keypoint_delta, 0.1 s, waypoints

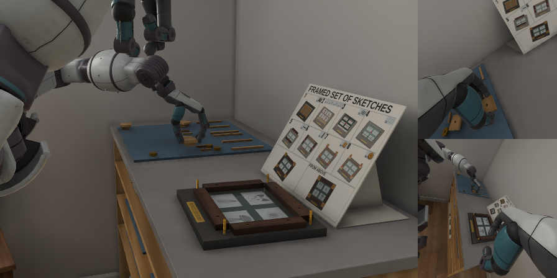R -96 44 682, 0 100 0, 38 0 93, 16, tips 24 32 133, 26 84 135, 8 55 93. L -63 361 1480, 0 100 0, -95 0 -31, 39, tips 21 -29 153, 29 -88 155, 5 -89 154. Base. Camera 427, 0 24 97, 100 0 0

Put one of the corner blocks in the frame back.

R500500499502501505499500497t500500500i500500500m500500500 L542467413512500515489500485t502488498i500508499m500504499 B500500500
